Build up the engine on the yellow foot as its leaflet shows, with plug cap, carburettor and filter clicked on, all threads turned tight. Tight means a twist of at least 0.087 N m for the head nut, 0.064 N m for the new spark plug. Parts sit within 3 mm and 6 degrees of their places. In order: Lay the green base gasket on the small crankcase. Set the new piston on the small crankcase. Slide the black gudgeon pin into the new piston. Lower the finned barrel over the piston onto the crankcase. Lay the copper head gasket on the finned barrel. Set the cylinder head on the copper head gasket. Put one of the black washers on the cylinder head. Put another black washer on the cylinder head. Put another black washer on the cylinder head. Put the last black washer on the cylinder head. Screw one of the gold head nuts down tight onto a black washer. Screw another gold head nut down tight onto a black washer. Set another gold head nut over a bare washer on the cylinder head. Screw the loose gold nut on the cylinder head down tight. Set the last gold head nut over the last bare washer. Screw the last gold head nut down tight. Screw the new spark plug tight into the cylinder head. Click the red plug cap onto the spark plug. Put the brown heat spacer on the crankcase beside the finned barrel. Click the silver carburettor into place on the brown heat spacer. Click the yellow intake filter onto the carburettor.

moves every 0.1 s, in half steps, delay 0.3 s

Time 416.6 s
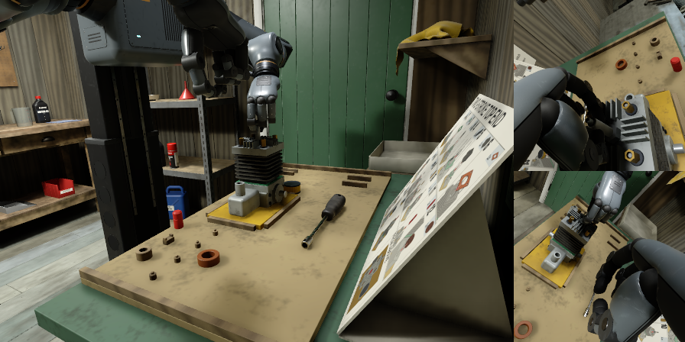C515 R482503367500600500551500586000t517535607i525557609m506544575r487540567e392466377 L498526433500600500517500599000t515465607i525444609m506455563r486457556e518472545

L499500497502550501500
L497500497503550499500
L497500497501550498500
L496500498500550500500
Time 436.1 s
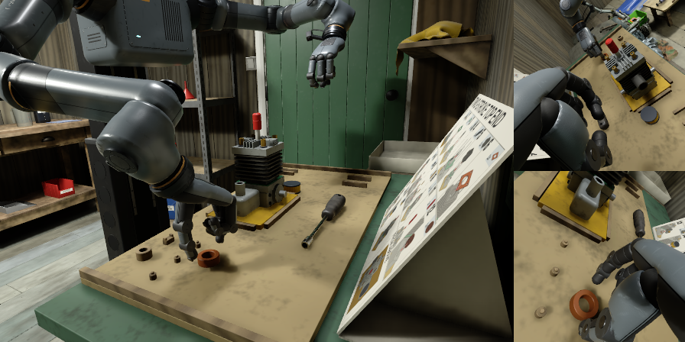C515 R473562367499600500571500570030t517514623i526578625m506543575r487541567e386486390 L542503471500600500551500586004t517468608i525439609m506456575r487460567e519441569

R502522501498500499500
R500518500
R500510500
hold
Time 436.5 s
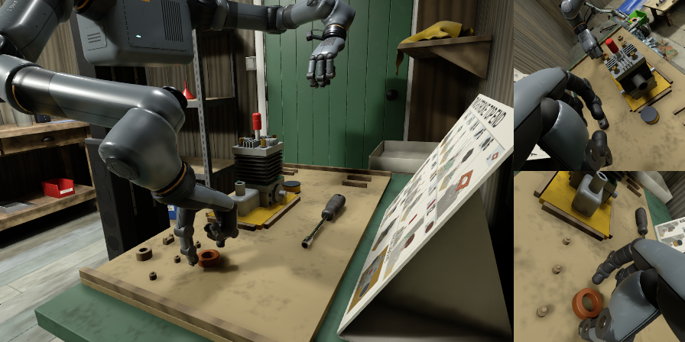C515 R473566368500600500571501570030t517514623i526578625m506543575r487541567e388488391 L542503471500600500551500586004t517468608i525439609m506456575r487460567e519442569

R500500500
Rt500504500i500497500
Rt500506500i500495500
hold
Rt500504500i500496500
Rt500503500i500496500
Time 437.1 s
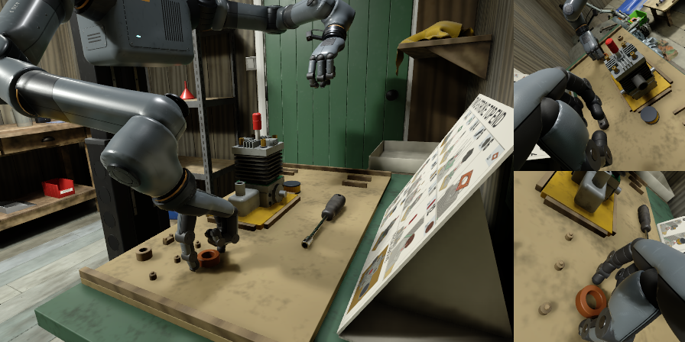C515 R473567368500600499571501570029t517515623i526577625m506543575r487541567e388488391 L542503471500600500551500586004t517468608i525439609m506456575r487460567e519442569

Rt500503500i500496500
Rt500504500i500496500
Rt500499500i500499500
Rt501503499i500496499m500500499r500500499
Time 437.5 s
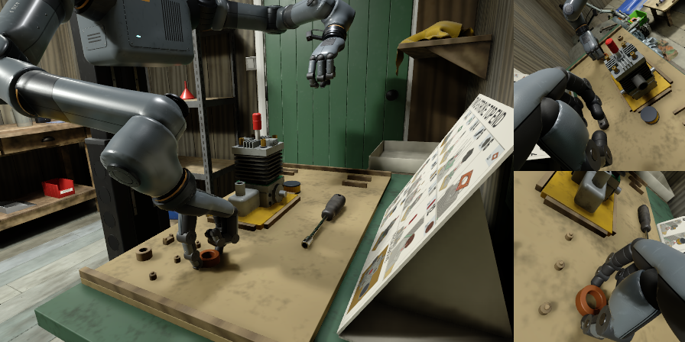C515 R473567368500600499571501570020t517521623i526572625m506543575r487541567e388488391 L542503471500600500551500586004t517468608i525439609m506456575r487460567e519442569

Rt501508498i500492498m500500497r500500497
Rt501511498i499491498
Rm500500497r500500497
Ri499491498m500500497r500500497
Ri499490498m500500497r500500497
